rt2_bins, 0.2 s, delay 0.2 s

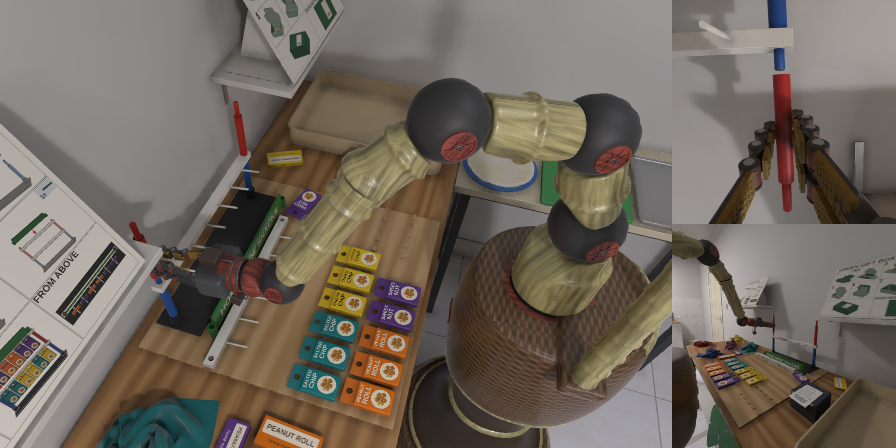R 808 210 1050, 99 -2 -16, 2 100 0, 18. Base. Camera 321 667 1832, 16 -63 -76, -96 -28 2

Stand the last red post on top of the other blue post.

0 128 128 126 128 128 128 255 128 128 128
